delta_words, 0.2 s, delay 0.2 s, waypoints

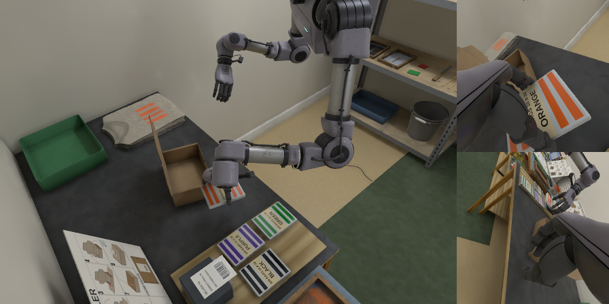R -71 806 1160, -31 94 -16, 22 -9 -97, 26, tips 15 26 124, 22 67 125, 5 67 125, -13 67 122, -32 68 109. L -69 850 674, 0 100 0, 36 0 -93, 96, tips 16 10 123, 26 -102 125, 5 -100 126, -16 -100 122, -37 -91 108. Base. Camera 978, -4 70 71, 100 6 0

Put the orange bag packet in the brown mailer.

R right 0 tipleft 1t500500500i500500501m500500500r500500500l500500500 L left 76 up 2 away 68 tipaway 0 close 14t501470503i499513502m500505500r500503500l499497498 B500500500
